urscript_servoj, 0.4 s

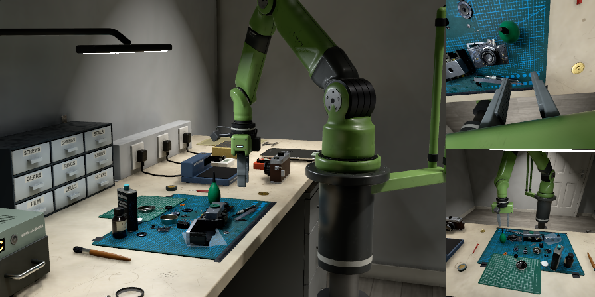R joints -5 46 109 -6 29 -57, 391 37 59, 0 1 -100, 81 -59 -1, 38. Camera -933 726 432, 89 -42 -18, -43 -90 -1
servoj([-0.0914, 0.7964, 1.9099, -0.1134, 0.5062, -0.9955])
rq_move(161)

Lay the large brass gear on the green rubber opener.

servoj([0.0854, 0.9157, 1.6246, -0.1779, 0.6968, -1.2109])
